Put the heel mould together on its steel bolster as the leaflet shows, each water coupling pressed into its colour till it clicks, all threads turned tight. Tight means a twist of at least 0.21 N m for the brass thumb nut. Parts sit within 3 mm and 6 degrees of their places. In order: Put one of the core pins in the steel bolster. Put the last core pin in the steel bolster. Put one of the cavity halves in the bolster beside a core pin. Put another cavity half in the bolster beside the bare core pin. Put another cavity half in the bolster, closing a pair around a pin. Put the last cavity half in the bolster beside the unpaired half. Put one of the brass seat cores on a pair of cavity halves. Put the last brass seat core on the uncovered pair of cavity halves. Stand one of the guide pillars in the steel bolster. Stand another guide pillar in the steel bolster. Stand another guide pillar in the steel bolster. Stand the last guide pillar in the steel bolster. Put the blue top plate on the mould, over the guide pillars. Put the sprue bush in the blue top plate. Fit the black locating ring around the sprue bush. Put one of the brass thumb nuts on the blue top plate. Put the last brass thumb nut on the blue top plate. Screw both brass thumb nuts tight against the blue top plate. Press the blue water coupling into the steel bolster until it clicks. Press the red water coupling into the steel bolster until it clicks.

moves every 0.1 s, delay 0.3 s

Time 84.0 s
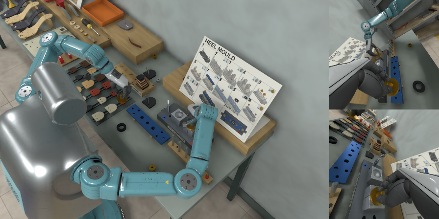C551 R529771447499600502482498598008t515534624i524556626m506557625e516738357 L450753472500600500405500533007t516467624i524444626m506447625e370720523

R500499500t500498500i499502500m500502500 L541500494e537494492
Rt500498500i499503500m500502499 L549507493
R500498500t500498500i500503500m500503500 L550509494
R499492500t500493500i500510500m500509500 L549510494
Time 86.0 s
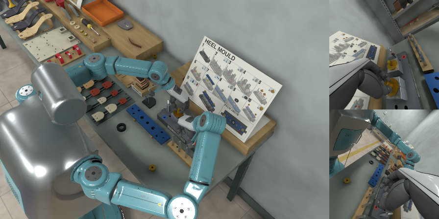C551 R518740405500600501442499582030t515524624i523569626m507569625e512727331 L515768463500600500406500533007t515467624i524444626m506447625e424726492

R499503498
hold
hold
hold
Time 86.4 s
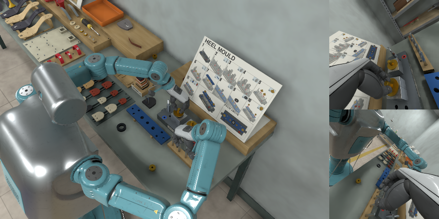C551 R515741397501600500435500576030t515524624i523569626m507569625e509728325 L515768463500600500405500533007t515468624i524444626m506447625e424726492

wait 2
L501500500498501497500
L502501500497501495500
L501502500
L500502500499500499500
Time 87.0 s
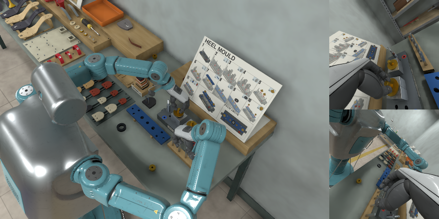C551 R515741397501600500435500576030t515524624i523569626m507569625e509728325 L515768463501600500406501533007t515468624i524444626m506447625e424726492

L500503500
L500505500
L500505500
L500504500
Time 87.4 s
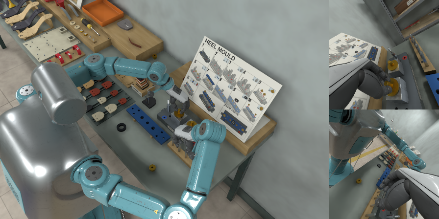C551 R515741397501600500435500576030t515524624i523569626m507569625e509728325 L516769463505600497406505534007t515468624i524444626m506447625e423728494

hold
hold
hold
hold
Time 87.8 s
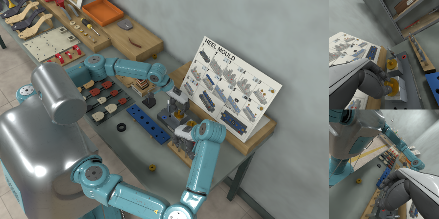C551 R515741397501600500435500576030t515524624i523569626m507569625e509728325 L516771463505600497406505534007t515468624i524444626m506447625e423730494

hold
Lt501494498i499505498m500501499
Lt501500500i500501500m500501500
Lt500501500i500499500m500499500
Lt500501500i500498500m500498500
Lt500502500i499498500m500497500
L500498500t500503500i499497500m500496500
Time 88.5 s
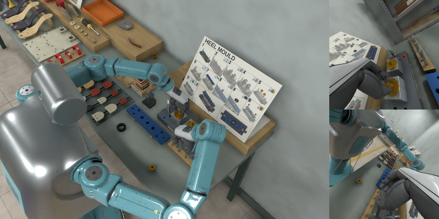C551 R515741397501600500435500576030t515524624i523569626m507569625e509728325 L516771463505600497406505533009t515469624i524443626m506447625e422730494

L500492500t500508500i500490499m500487500
L500486499i500490499m500487500
L499480496500499500500t500504500
L497478491500498500500t500499500
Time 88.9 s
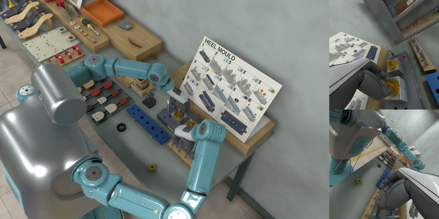C551 R515741397501600500435500576030t515524624i523569626m507569625e509728325 L516770463505600497406505533015t515472624i523440626m506443625e423730494

L494482477500494499500
L490488462500491498500e499482499
L488493452500490498500i501500500
L487497450500489499500
